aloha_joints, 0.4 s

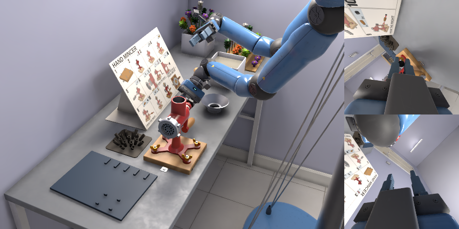R joints 11 22 84 93 -101 145, 554 -86 307, -1 100 -1, -77 0 64, 47. L joints -34 25 59 -54 -100 -29, 551 107 78, 26 79 -56, -77 -18 -61, 17. Torso joints 769. Base. Camera 45 1263 901, 35 -76 -55, -91 -42 1
[-0.601, 0.443, 1.034, -0.937, -1.750, -0.505, 0.18, 0.193, 0.377, 1.464, 1.620, -1.765, 2.538, 0.50, 0.769, 0.000, 0.000, 0.000]

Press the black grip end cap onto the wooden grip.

[-0.769, 0.440, 0.934, -0.945, -1.831, -0.507, 0.00, 0.193, 0.377, 1.464, 1.619, -1.764, 2.538, 0.50, 0.769, 0.000, 0.000, 0.000]
